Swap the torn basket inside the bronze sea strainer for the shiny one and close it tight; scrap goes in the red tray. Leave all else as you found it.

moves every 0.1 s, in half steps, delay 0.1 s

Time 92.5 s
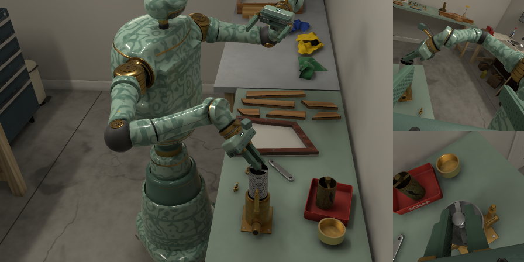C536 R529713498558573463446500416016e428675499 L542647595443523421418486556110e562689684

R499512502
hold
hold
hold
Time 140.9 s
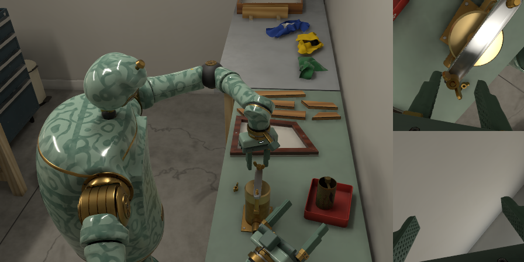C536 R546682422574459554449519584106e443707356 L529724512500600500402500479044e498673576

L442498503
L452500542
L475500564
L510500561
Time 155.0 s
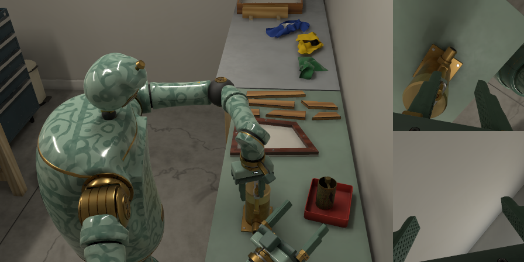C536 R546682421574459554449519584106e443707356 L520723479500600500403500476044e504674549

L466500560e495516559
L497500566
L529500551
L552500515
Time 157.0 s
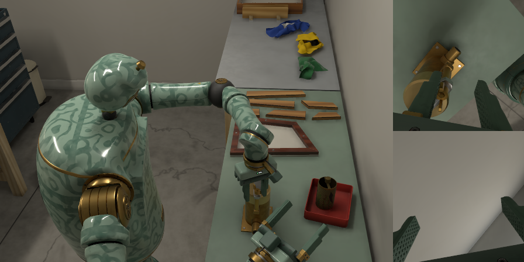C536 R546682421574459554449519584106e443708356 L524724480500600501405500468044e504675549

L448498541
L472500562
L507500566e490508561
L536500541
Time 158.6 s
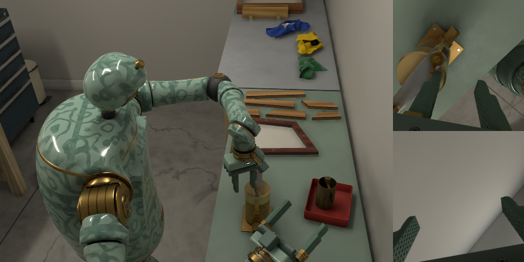C536 R546682422574459554449519584106e443707356 L518724491500600500405500468043e502676560

L527500491
hold
hold
hold
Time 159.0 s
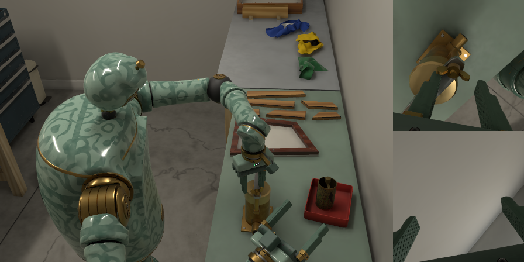C536 R546682422574459554449519584106e443707356 L523725489500600500405500468044e503676558

L508500476
L516500457
L501500450
L478500457
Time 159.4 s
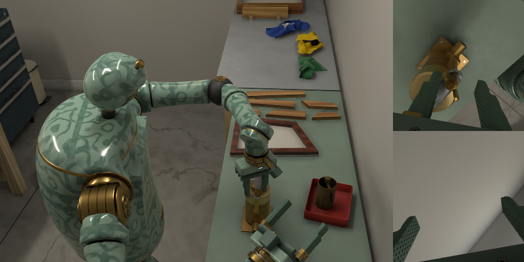C536 R546682422574459554449519584106e443707356 L525725484500600500405500467044e503675553

L468500475
L471498492
L471498498
L466498499
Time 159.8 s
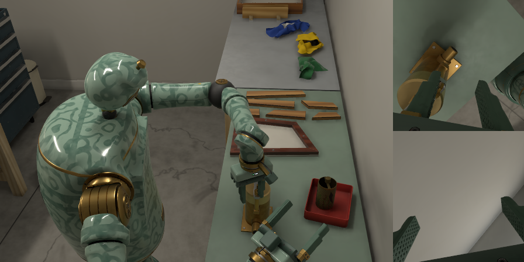C536 R547683422574459554449519584106e443707356 L521725480501600500405501468046e504675549

L467498497
L471498498501500506506
L471498498
hold
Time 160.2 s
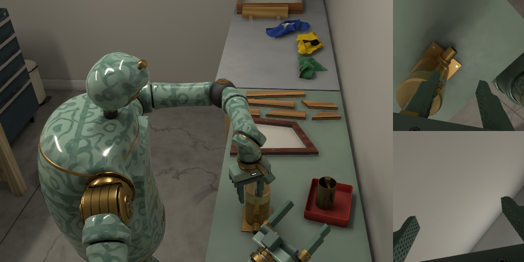C536 R547683422574459554449519584106e443707356 L521725480503600500405503469048e504675550

hold
hold
L484496498
L497490498499498507500
L487478497
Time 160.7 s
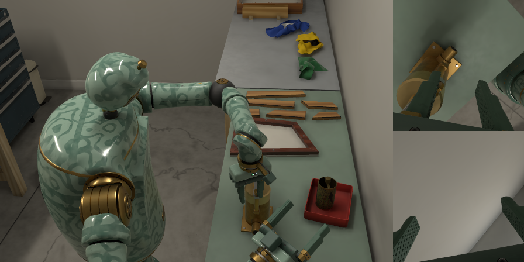C536 R547683422574459554449519584106e443707356 L521725480501600501405501469046e504675549

L476466499
L472460501498498499500
R493496502 L478454503495498494500
L493444502491500485500e498482522
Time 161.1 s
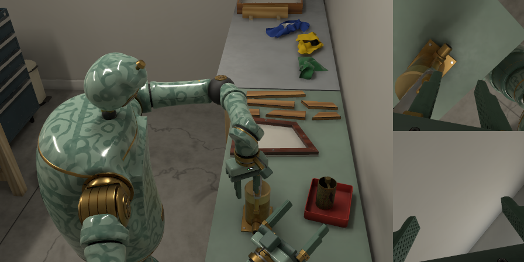C536 R546682421574459554449519584106e443707356 L517718479502600499405501468044e503672550

L499430502486500479500e498478526
L495418504483500476500
L488412509481500475500
L483416512482500474500
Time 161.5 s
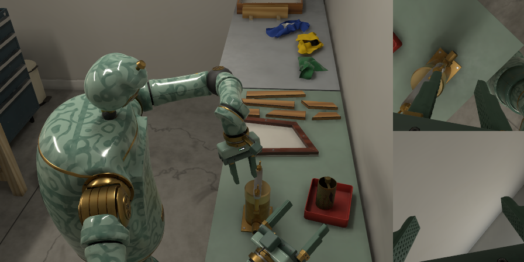C536 R546682421574459554449519584106e443707356 L516703480518598488406513467044e503667555

L483424512483500476500
L484442511486500482500
L488462509491500488500
L492480504496500495500
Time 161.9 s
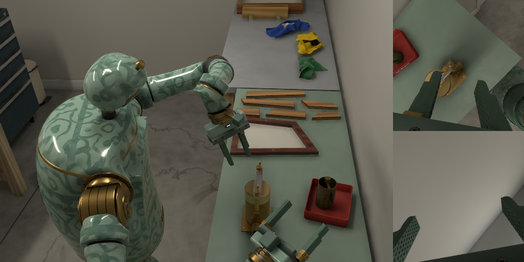C536 R546682422574459554449519584106e443707356 L513689482532592478409523465044e501660562

hold
L500500500500500500500
hold
L499500502
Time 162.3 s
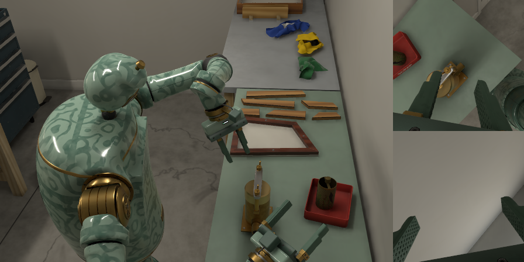C536 R546682421574459554449519584106e443707356 L512687482534591476410525465044e501659563

hold
hold
L497500500
hold
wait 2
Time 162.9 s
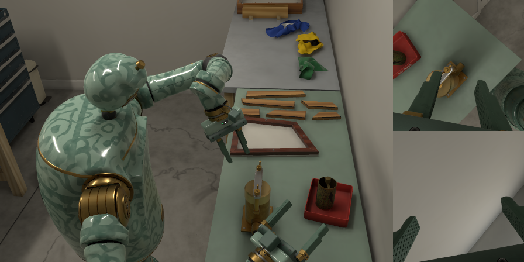C536 R546682422574459554449519584106e443707356 L512687482534591476410525465044e501659563

hold
hold
hold
hold
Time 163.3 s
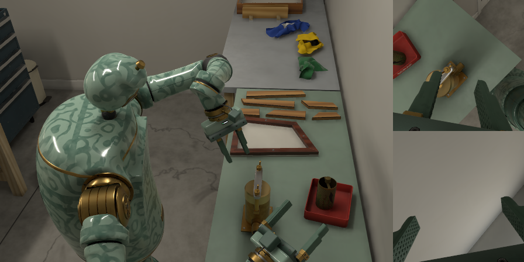C536 R546682422574459554449519584106e443707356 L512687482534591476410525465044e501659563

hold
hold
hold
hold
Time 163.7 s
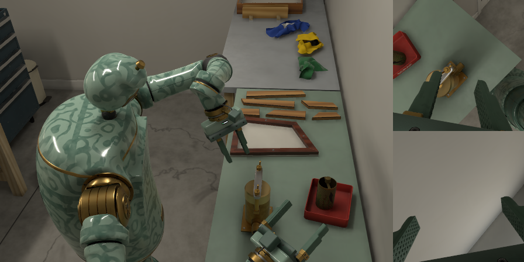C536 R546682422574459554449519584106e443707356 L512687482534591476410525465044e501659563

done
